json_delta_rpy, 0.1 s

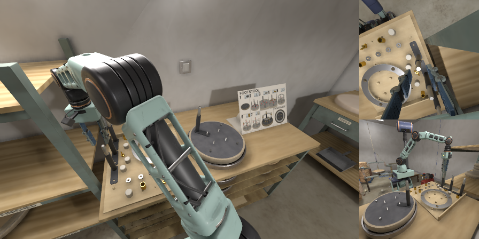R 518 308 238, 0 1 -100, 12 99 1, 42. Base. Camera 2 108 680, 75 -25 -61, -31 -95 0

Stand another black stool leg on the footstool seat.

{"arm": {"position": {"x": 0.2, "y": -0.6, "z": -1.9}}}
